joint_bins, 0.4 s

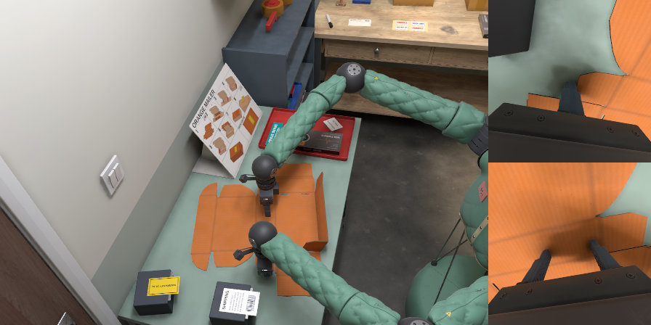R joints 108 27 -112 84 -73 78 -127, 891 -94 15, 0 0 -100, -1 -100 0, 76. L joints 104 35 -106 85 -80 84 -133, 895 191 13, 0 4 -100, -1 -100 -4, 0. Torso joints 451. Base. Camera 817 922 1320, 10 -69 -72, -99 -4 -10

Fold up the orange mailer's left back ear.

127 128 128 128 128 128 128 176 128 127 129 128 128 127 130 0 128 128 128 128
